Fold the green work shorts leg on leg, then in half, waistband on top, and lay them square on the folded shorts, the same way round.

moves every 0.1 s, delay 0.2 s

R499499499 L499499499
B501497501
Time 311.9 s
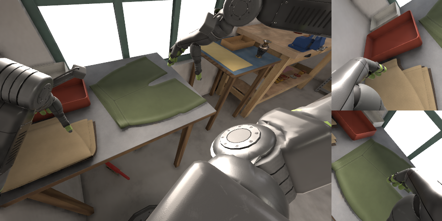C548 R519561351500600500426500567096t515488623i521606624m504606625r487607622l472604602e604513294 L423589317500600500574500433096t515512623i521394624m504394625r487393622l472396602e413587243 E452545

B504490503
B508480506
B512470509
B516461512
B519454515
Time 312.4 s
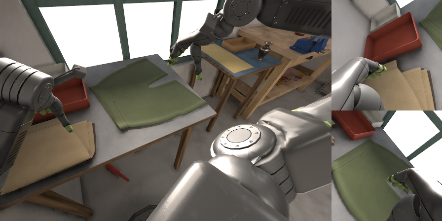C548 R519561352500600501426500567096t515488623i521606624m504606625r487607622l472604602e604513294 L423589318500600500574500433096t515512623i521394624m504394625r487393622l472396602e413587243 E452545

B522448517
B524444518
B525441518
B524443518
B523444518
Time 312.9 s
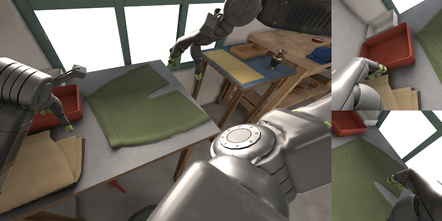C548 R519561352500600500426500567096t515488623i521606624m504606625r487607622l472604602e603513291 L423589318500600500574500433096t515512623i521394624m504394625r487393622l472396602e412586241 E452545

B522447517
B520452515
B516460512
L499499497 B513467510
B509478507
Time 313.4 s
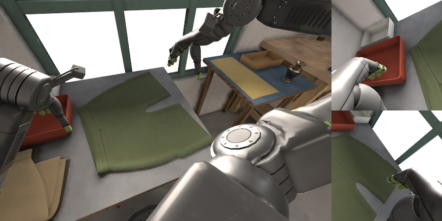C548 R519562351500600500426500567096t515488623i521606624m504606625r487607622l472604602e604513294 L422589317500600500574500433096t515512623i521394624m504394625r487393622l472396602e413587241 E452545

B505487504
hold
hold
hold
hold
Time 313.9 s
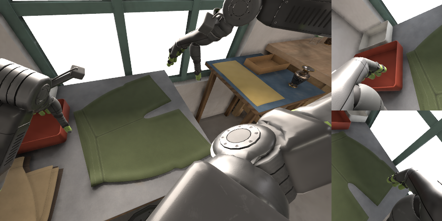C548 R519561351500600500426500567096t515488623i521606624m504606625r487607622l472604602e604513294 L422589317500600500574500433096t515512623i521394624m504394625r487393622l472396602e413587242 E452545

hold
hold
hold
hold
R496501505500501500500 L498499502500501500500
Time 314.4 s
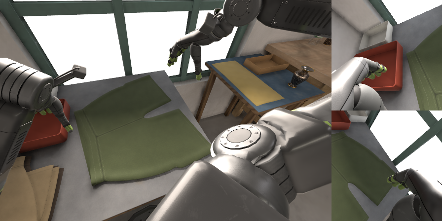C548 R519561351500600500426500567096t515488623i521606624m504606625r487607622l472604602e604513294 L423589317500600500574500433096t515512623i521394624m504394625r487393622l472396602e413587242 E452545

R492504513500502500500t500501500r500499500 L498499507500502500500t500499500r500501500e497492502
R489507520500502500500i500499500m500499500 L498499511500502500500i500501500m500501500e495489502
R487508523500502500500t501500500i500499500m500499500r500499500l500499501 L496500512500502500500t499500500i500501500m500501500r500501500l500501501e495488502
R486508525500503500500t500500501 L496500512500503500500t500500501r500501500e496489503
R484508527501504500500i500499500m500498500r500499500 L496499513500504500500t500499500i500501500m500502500r500501500e496488503
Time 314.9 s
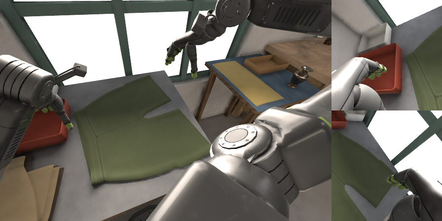C548 R516564357500600500427500568096t515489623i521605624m504606625r487606622l472604602e602512299 L422589320500600500573500432096t515511623i521395624m504394625r488394622l472396602e412584243 E452545

R484510529501504500500 L496498514501504500500e495486503
R483510531501504500500t500502501i500499501m500498500r500498500 L495498516501504500500t500499501i500501501m500502500r500501500l500501500e495482503
R482511532500504500500r500499500l500499500 L495499517501504500500r500501500e495481504
R481511534500504500500i500499501m500498500r500498500 L495499517500504500500t500498501i500501501m500501500r500502500l500501501e496480504
R481512535501504500500t500501500m500499500r500499500l500499501 L495499517500504499500m500501500e497480505
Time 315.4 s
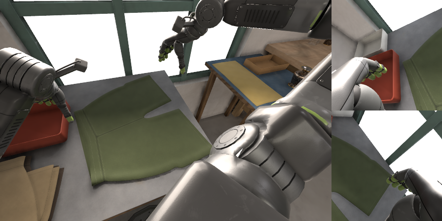C548 R509569371500600500431500573096t515490624i521604625m504604625r488604622l472603603e594512312 L420589328499600500569500427096t515510623i521396625m504396625r488396622l472398603e410578244 E452545

R481511536501504500500t500501500r500499500l500501500 L495498518501504499500t500498500r500502500l500501501e498479505
R480512536501505501500t500506501i500498500m500499500r500499500l500499501 L496498518501504500500t500494501i500502500m500501500e500480506
R480512536501505501500t500502500i500501500m500498500r500498500l500501500 L496498518501505500500t500499500i500499500m500502500e501480506
R481512535501504500500t500504501m500499500l500498501 L496498517501505500500t500497501i500499500r500501500e502479507
R482510535501504500500t500507501i500501500m500498500l500498501 L496498517501504500500t500501500m500502500r500502500l500501501e504480507
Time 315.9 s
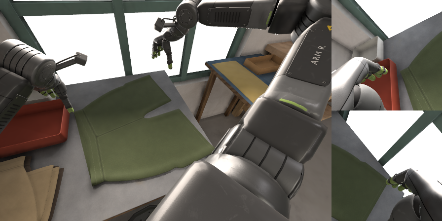C548 R500575389500600499437501578092t515494624i521600626m504602625r488602622l472602604e582515327 L418589337500600500563500423091t515505625i521400626m504398625r488398622l472399604e408568246 E452545

R482510533501504500500t500499500i500500499 L496498516500504500500t500498500i500498499m500501500e506481508
R482509532501504501500t500503500i500501499r500499500 L496498516500504500500t500492501i500502500m500502500l500501501e508483509
R483509530501504501500t500496499i500502499m500499500 L496498514501504500500t500501500i500502500m500501500e508486508
R484507528501504501500t500501500i500500501m500499500r500498500l500501500 L497498513501503500500t500495501i500504501m500503500r500501500e509488508
R486507525501503500500t500497499i500498500r500499500 L497498512501503500500t500504499i500501500m500501500e510490508
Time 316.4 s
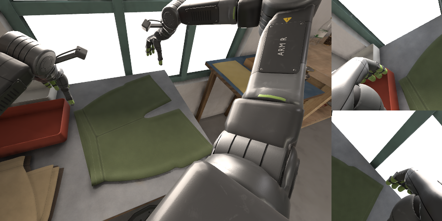C548 R490582407500600499443501582088t515498625i521601625m504600625r488600622l472598605e562515338 L416589346500600499557499418086t515501625i521400626m504400625r488400622l472401605e411557250 E452545

R487507523501503500500t500499500i500497500m500499500r500499500 L497499511500503500500r500501500l500499500e511491509
R489505520 L497498510501503500500t499500500i500501500m500501500e510491508
R491504516501502500500 L498498508t500502499i500500499m500500501e509493507
R494501509 L499498504m500500501e507496505
Lm500499500
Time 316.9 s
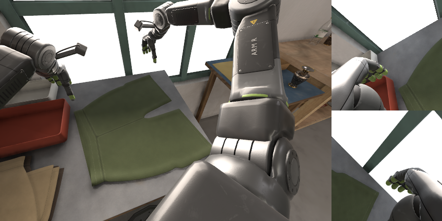C548 R485586418500600499446501584088t515495625i521598625m504599625r488599622l472599605e552518342 L415589352500600500553500415086t515503625i521402626m504402625r488401622l472401605e415553253 E452545

R500498499 Lt500501500i500499500m500500499
hold
hold
hold
hold
R500497497 L501498497500501500500
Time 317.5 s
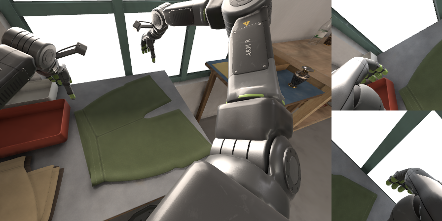C548 R484586420500600500447500585088t515495625i521598625m504599625r488599622l472599605e548519343 L414589353500600500553500415088t515505625i521401625m504402625r488401622l472401605e416552253 E452545

R500496497
hold
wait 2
R500500498
R500504498e501509502 L500504499e503511504
R500512498e503519504 L500512499e502526505
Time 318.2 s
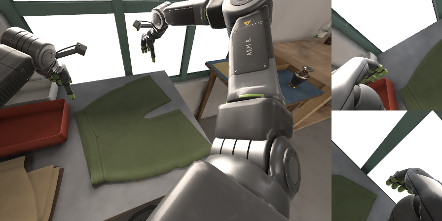C548 R484586420500600500447500585088t515495625i521598625m504599625r488599622l472599605e549519343 L415589353500600500552500415088t515505625i521401625m504402625r488401622l472401605e415552253 E452545

R500521499e505530506 L500522499499500499500e501540507
R500527500e505535507 L499528499e500546507
R499530499e504535507 L499531499e499548507
R500528498500500500500e504532506 L500529499e498545506
R500525498e503531505 L501525498e498541507
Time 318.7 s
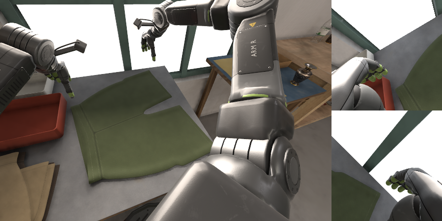C549 R487587417501600500447501585088t515495625i521598625m504599625r488599622l472599605e554523343 L417590350501600499552499415088t515505625i521401625m504402625r488401622l472401605e418562253 E452545

R501523498e503530505 L500523498e498539507
R500521498e503530505 L500522498e498538507
R500519498e504529505 L500521499e498536508
R500518498e504529504 L501519498e499537509
R501515498e505529503 L501515498e500537510
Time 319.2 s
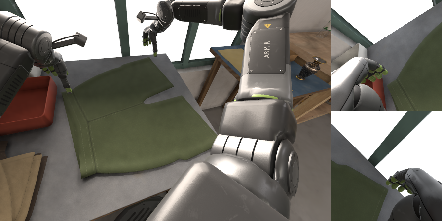C551 R493586412501600500448500585088t515495625i521598625m504599625r488599622l472599605e563523339 L424589345501600499552499414088t515505625i521401625m504402625r488401622l472401605e422568251 E452545

R501508498e506525502 L501508498501500501500e502532510
R501500498 L501499498e505518508
R501495497501500501500
R501496497
hold
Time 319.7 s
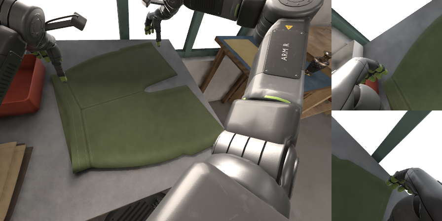C553 R500579407501600500448500586088t515495625i521598625m504599625r488599622l472599605e572520334 L430582341500600500551500414088t515505625i521401625m504402625r488401622l472401605e427568249 E452545

hold
R496502505i500499500m500499500r500499500l500502499 L497502503t500499500i500501500m500501500r500501500l500498499
R494502510t500503500i500498500r500498500l500499501 L495502506t500498500i500502500m500502500r500502500l500499500e501492503
R491502514500499500500t500510501i500494501m500497500 L493503509t500495501i500503501l500502501e499487503
R490503516t500501500i500499500m500499500r500498500 L492504510t500499500i500502500m500502500r500502500l500501500e498484503
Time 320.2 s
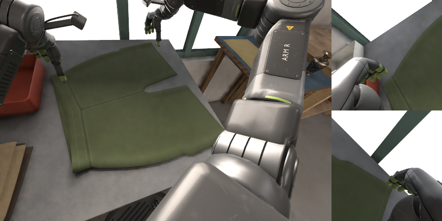C553 R499580409500600501448499586088t515495625i521598625m504598625r488599622l472600605e569520335 L429583342500600500551500414087t515504625i521402625m504402625r488401622l472400605e427568250 E452545

R490505517500499500500t500505500i500496500m500497500l500499501 L491506511t500496500i500503500l500503501e500484503
R489507517500499500500t500498499i500500499r500498500l500499500 L491507511t500489501i500506501m500504501r500503500l500502501e501484504
R490509517500499500500t500504500i500498500 L491509511t500500499i501500500m500501501e503486504
R490512517500498500500t500499499m500498500r500498500 L492509510t500493500i500505500m500504500r500503500l499500500e504488505
R491512515r500498500l500499501 L493511508t500504499i500499499m500501500e504490505
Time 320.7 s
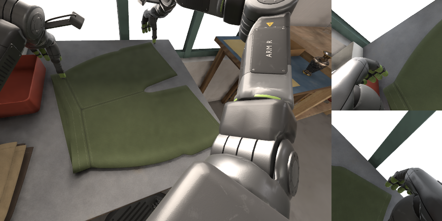C553 R495583416500600500447500585078t515502625i521593625m504595625r488596622l472596606e561522338 L426586347500600500551500414078t515499625i521406626m504405625r488404621l473406607e426562251 E452545

R492514513t500499500i500499500m500498500r500497500l500498501 L494511506t500497500i500501500m500502500r500502500l500501500e504491504
R494514510501499500500 L495513504500499500500t500503500i500499500e504495503
R496515507t500501500i500499500m500498500l500501500 L497512502m500500499r500502500l500501500e504498503
R497516504500498500500l500499501 L498514501t500497500i500502500m500501500e503501502
R498515503t500502500i500499500m500498500r500499500 L498514500t500500499i500501500m500501500l500501501e502500501
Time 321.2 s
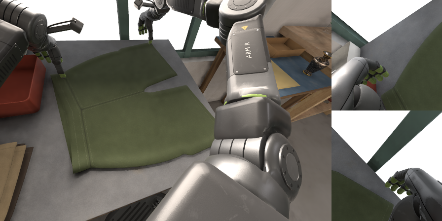C553 R491589424500600499445501584077t515501624i521592625m504593625r488593621l472594607e551528342 L422591351500600500551500414073t515496625i521408626m504408626r488407621l472406607e428557252 E452545

R499516501500499500500t500505500i500497500m500498500 L499514499t500496500i500501500m500502500e502500500
R499516500t500501500i500499500r500498500 L499513499t500492500i500505500m500504500e503501501
R499515499i500499500 L500512499t500501500i500501500m500501500e503502501
R500513499 L500511499e503502501
R500507498501499500500
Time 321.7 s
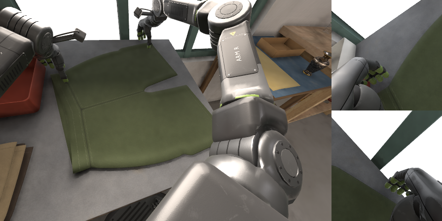C553 R490598426500600499443501582070t516505624i521590625m504591625r488592621l473592608e547533343 L421598352500600500552500414068t515494625i521410626m504410625r488408621l472407608e427557252 E452545

Lt500505500
L501503498t500505500i500499500
Lt500505500
Lt500505500
R501502498499500499500t500503500i500499500m500499500r500496500l500497501 Lt501500500r500505500l500504501
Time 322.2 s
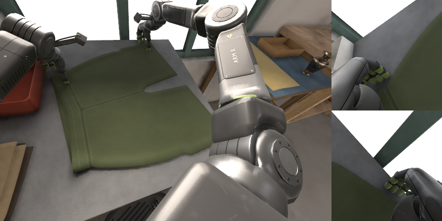C553 R489601427500600500443500582072t515503624i521590625m504590625r488591621l473591608e546535344 L421601353500600499552499414069t515494624i521410626m504410625r488408621l472408608e428557253 E452545

R502503497t500510500i500496500m500498500r500494500l500495501 L501503497499500500500t501493500i500503500m500502500r500506500l500505501
R502503496498500499500t501521499i500490500m500494500 L501503496499500499500t500499500i500501500r500502500l500501500e500498500
R503503496498500498500t502534495i500482499m500490499r500496500l500498500 L502503496498500499500t500498500i500504500m500505500r500502500l500501500e501496499
R503503496497500498500t502534494i500481499m500487499r500496500l499499499 L501503496498500499500t500497500i500504500r500503500l500502500e501495501
R503504496497500498500t499490501i500499500m500498501r500499500l499503498 L502504496497500498500e503496501
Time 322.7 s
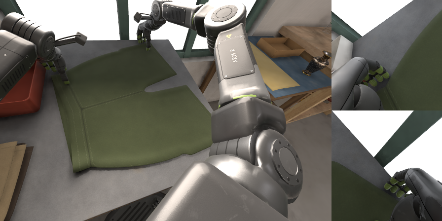C553 R489601426501600498443502582058t516514624i521586625m504588625r488585621l473584611e546535344 L422601353501600498552498414067t515492624i521411626m504409625r488413621l472411609e428557253 E452545

R504504495497500498500t498479503i500503500m500500501r500498500l499502499 L502504495t500496500m500505500r500505500l500504500e501497501
R504504494i500506501l499503498 L502504494t500496500l500503500e499498500
R504504495t499494501i500502501m500497501r500496500l499498498 L502504494t500496500i500510500m500505500r500505500l500505500e498499499
R503504495l499501498 L502504494t500496500m500505500l500503500e498498499
R504504495t500504500i500497500m500495500r499495500l499504498 L503504494t500496500i500512500m500505500r500504500l500504500
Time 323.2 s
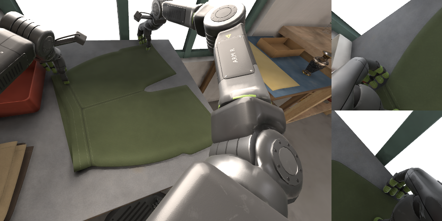C553 R490601425502600496443504582052t515513624i521580625m504581625r488581622l473581611e546535344 L422601352502600497552496414060t515488624i521411625m504415625r488419621l472417609e427554253 E452545

R504504494t500509499i500495500m500499500r499495500l499500499 L503503494t500496500i500510500m500505500
R504504494t502524495i500486498m500495499l500495500 L503503494i500512500m500505500r500505500l500505500
R504504494t503537489i500477496m500491498r500497500l500493500 L503503494t500496500m500504500
R505504494t504537485i500474494m500488497r500496500l500494500 L503504494i500511500m500504500r500505500l500505500
R505503494t503525489i500480495m500488497r500493500l500492500 L502504494t500496500i500505500m500504501
